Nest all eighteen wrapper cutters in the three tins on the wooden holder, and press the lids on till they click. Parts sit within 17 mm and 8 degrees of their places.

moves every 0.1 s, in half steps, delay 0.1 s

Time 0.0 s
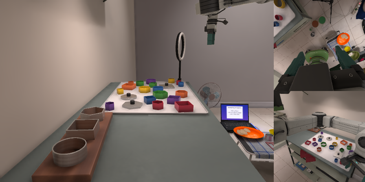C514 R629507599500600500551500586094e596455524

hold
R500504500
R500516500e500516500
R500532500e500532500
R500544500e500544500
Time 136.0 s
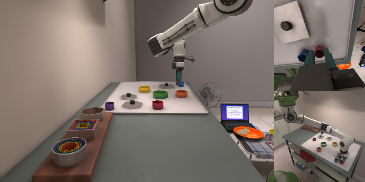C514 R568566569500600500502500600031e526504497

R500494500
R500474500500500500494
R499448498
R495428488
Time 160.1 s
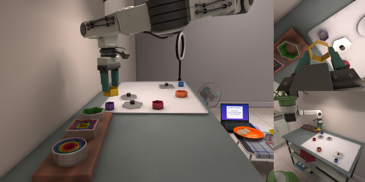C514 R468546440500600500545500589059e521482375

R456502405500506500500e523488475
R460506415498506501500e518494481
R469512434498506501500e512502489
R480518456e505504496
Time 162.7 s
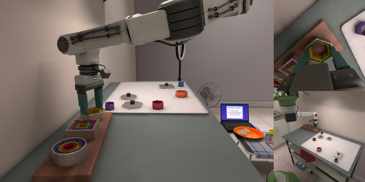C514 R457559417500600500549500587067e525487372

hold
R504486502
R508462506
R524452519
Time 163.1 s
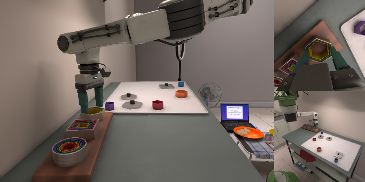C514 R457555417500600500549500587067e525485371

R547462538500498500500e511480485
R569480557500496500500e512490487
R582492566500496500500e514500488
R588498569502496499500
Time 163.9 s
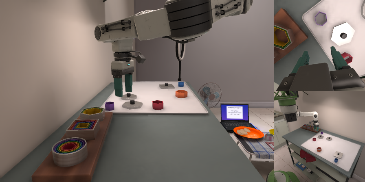C514 R489550443499600499544501590067e528486370

R589500571502496499500
R588500569500494500500
R587500572500494500500
R586500571
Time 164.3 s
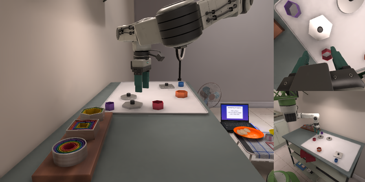C514 R508550458499600500540501591067e523491376

R589500571500496497500e461530561
R588500569500494497500e458532574
R589500571500494500500e456536584
R589500571500494500500e450522595
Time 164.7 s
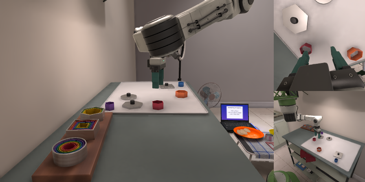C514 R527550473500600500537500593067e514499392

R588500569e446508609
R586502571500496500500e447500621
R586504571502494499500e458502630
R580516563502494499500e480522616
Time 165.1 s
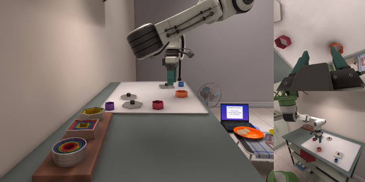C514 R545551488499600500534500594067e503499417

R566534551e503542594
R544542535500496500500e512540559
R521540518
R508530506
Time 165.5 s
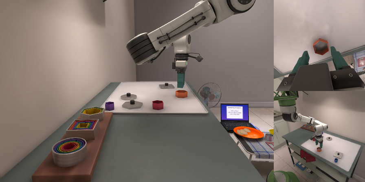C514 R556559496500600500531500595067e504507431

R501514502
hold
hold
R500512503
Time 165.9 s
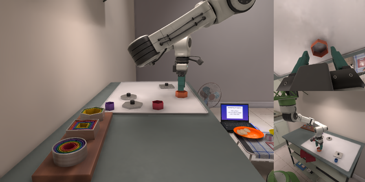C514 R556561496500600500531500595067e505508431

R500522503500498500500
R501522502
R500516500
hold
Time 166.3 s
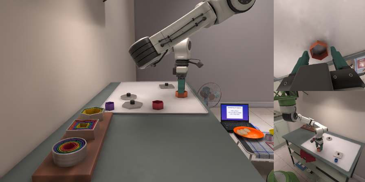C514 R556565496500600500530500595067e506510430

R500502500
hold
hold
R500500500500500500482
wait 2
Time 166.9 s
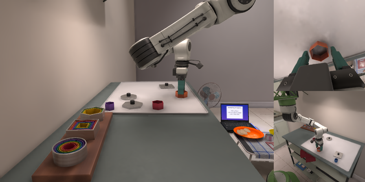C514 R556565496500600500530500595066e506510430

hold
hold
hold
R500494500
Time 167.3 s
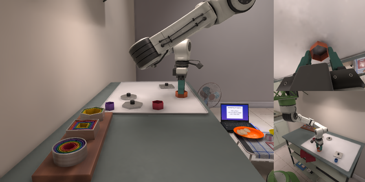C514 R556565496500600500530500595053e506510430

R500474500500500500496
R499452498
R493432492500502500500e475456508
R481424485500504500500e463426498
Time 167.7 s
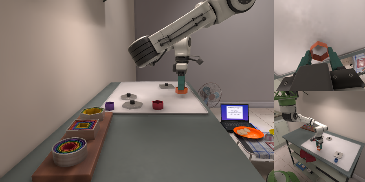C514 R555556496500600500531500595052e504505432

R457438466500504500500e470420454
R434460446500504500500e491436404
R422480435499504498500e508450376
R418492434499504498500e522456374
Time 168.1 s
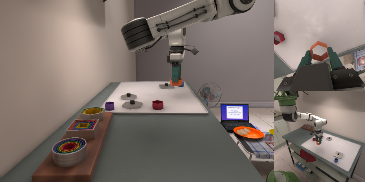C514 R543547486500600500534500594052e501491415

R416498432500506500500
R418500431
R416500432498504501500
R418500434498506501500e549484414
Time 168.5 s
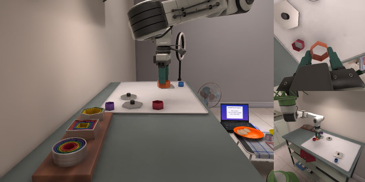C514 R525547472500600500537500593052e509484391

R416498432500506500500e552484423
R418498434500504500500e547480432
R418500434498506501500e539472444
R416500432500506503500
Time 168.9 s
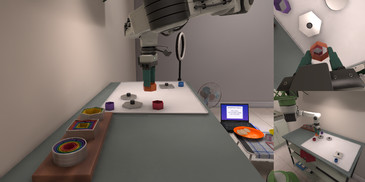C514 R507546457500600500541500591052e519479376

R416498432500504500500
R418498434500504500500
R416500435500506500500
R416500432500506503500e521502482
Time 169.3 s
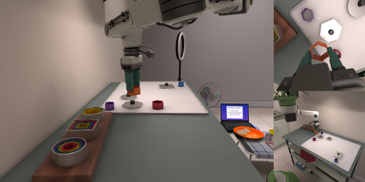C514 R489546443500600500544500590052e525477369

R416500432498506501500
R418500434500504500500
R418498434500504500500
R419500435498506501500
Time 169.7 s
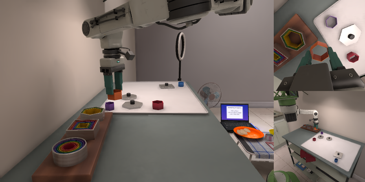C514 R471546428501600500547499588052e527477368

R427504441e488492508
R437508449500504503500
R454514463
R472518480500502500500
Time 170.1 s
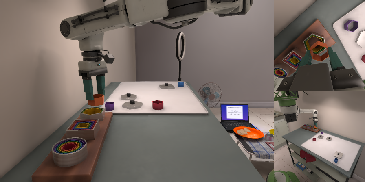C514 R458548417500600500550500587052e525477370

R488514492
hold
hold
hold
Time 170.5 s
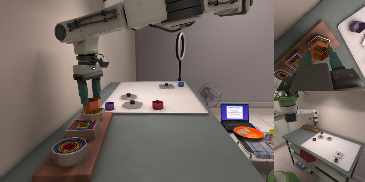C514 R456550416500600500550500586052e524478371

R501508502
R501516502
R501520502
R500520500
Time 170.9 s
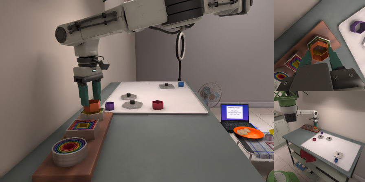C514 R457553417500600500550500586052e524480371

R500522500
R500522500
R500516500
R500512500
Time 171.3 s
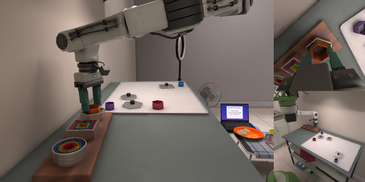C514 R456557417500600500550500586052e524483372

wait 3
R500500500500500500510
R500500500500500500508
hold
hold
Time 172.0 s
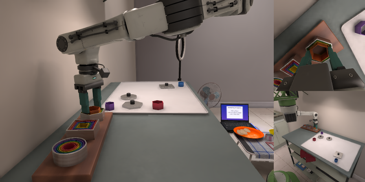C514 R456558417500600500550500586052e524483372

hold
hold
R503496500
R507476502e505484493
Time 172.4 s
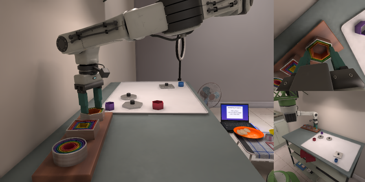C514 R456558417500600500550500586060e524483372

R514456507e508472488
R536456519e514474482
R560472535e518482479
R578486546
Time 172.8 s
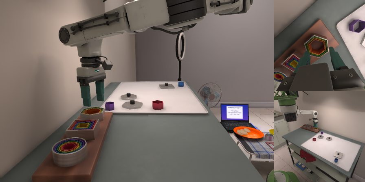C514 R462551420500600500550500586060e526478369

R587494551
R592498553
R592502553500498500500
R592502553e509504495
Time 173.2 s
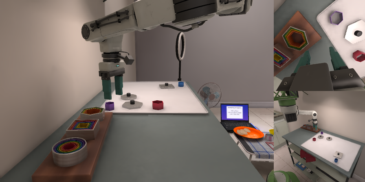C514 R480550430500600500550500586060e531479365

R592502553e504506499
R592500553e498510504
R592502553e494516508
R592504553e486518515
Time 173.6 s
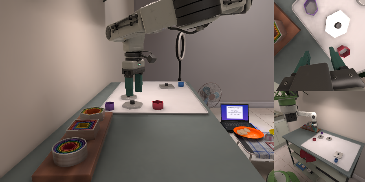C514 R500550441499600500550501587060e531481366

R587510551502498499500e484526522
R572526543e486534523
R555540532
R533542519
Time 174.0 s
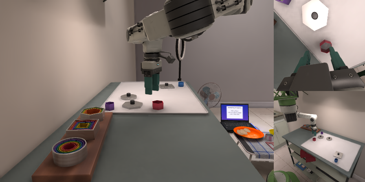C514 R517554451499600500549500587060e528488370

R516536510
R505520503
R500506500
hold
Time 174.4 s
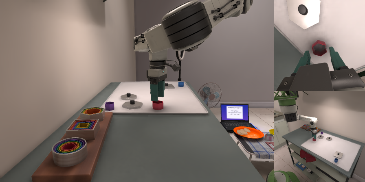C514 R520560453500600500549500587060e528491371

hold
R500512500
R500524500
R500524500
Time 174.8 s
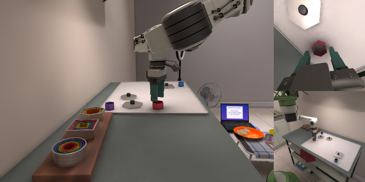C514 R520562453500600500549500587060e529493371

R500516500
R500508500
hold
hold
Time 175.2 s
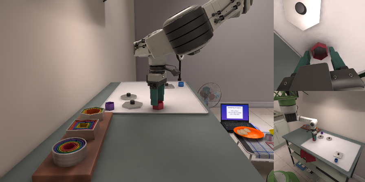C514 R520565453500600500549500587060e529494372

hold
R500500500500500500482
hold
hold
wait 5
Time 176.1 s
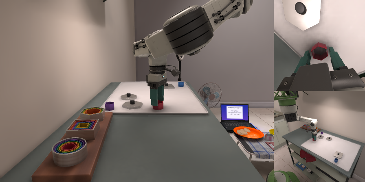C514 R520565453500600500549500587049e529494372

hold
hold
R500486500500500500494
R500462500
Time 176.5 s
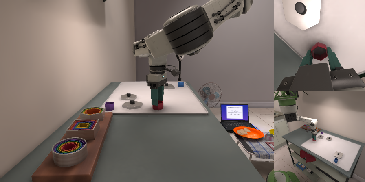C514 R520564453500600500549500587046e529494371

R495438497
R488422492
R465428478
R434450462e508448479
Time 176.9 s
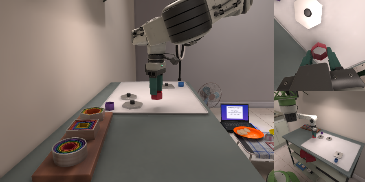C514 R516550451500600500549500587046e528485369

R414472451
R407488446
R404498446500502500500
R403500444
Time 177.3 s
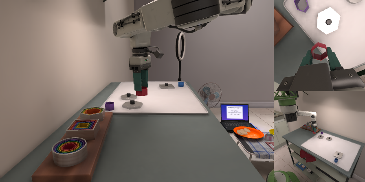C514 R497546440501600500549499587046e531479365

R403498444
R406498444e491488505
R404500446e487484506
R404500446500502503500
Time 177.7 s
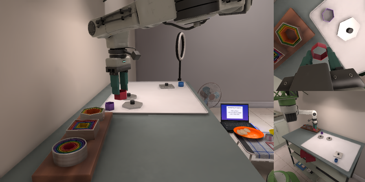C514 R476546428501600500550499587046e529477366

R411502448
R421506455
R437512465498500501500
R459518478
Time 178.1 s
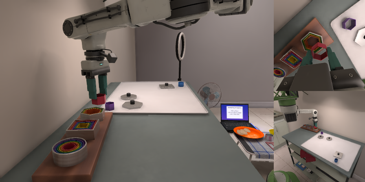C514 R459548418500600500551499586046e525477370

R478518487
hold
hold
hold
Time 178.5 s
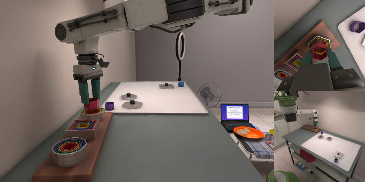C514 R457550417500600500551500586046e524479371

hold
R500508500
R501516502
R501522502
R501522502
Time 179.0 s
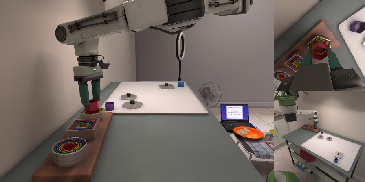C514 R457552417500600500551500586046e524481371

R500522500
R500520500e501506502
R502516499e497500503
R502512499e498502501
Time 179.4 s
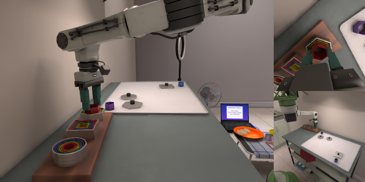C514 R457557417500600500551500586046e524482372

R500506500
hold
hold
R500500500500500500510
R500500500500500500506
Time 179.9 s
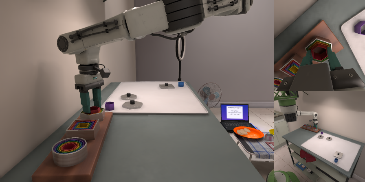C514 R457558417500600500550500586046e524483372

hold
hold
hold
hold
R501496502
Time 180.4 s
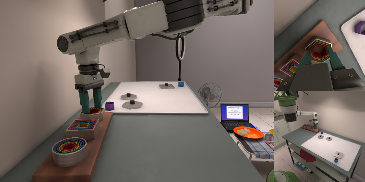C514 R457558417500600500551500586052e524483372

R502476506
R503458513
R509458537500498500500
R518470566500496500500
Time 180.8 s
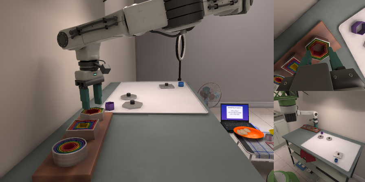C514 R457553419500600500550500586052e523480372

R524484588500494500500e471494528
R527496594500494500500e468498533
R528506598500492500500e466504538
R526514597500492500500
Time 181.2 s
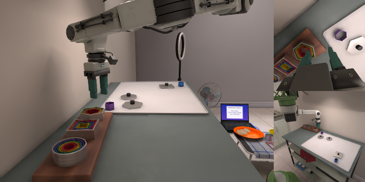C514 R462550437499600500547500588052e517479378

R522526579502494499500
R517540559502494499500
R509542535500494500500
R505536517
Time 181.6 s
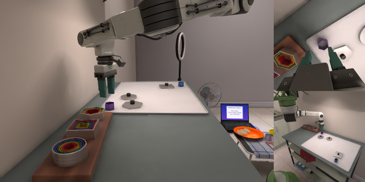C514 R467557453500600500542500591052e513485386

R501520504
hold
hold
hold
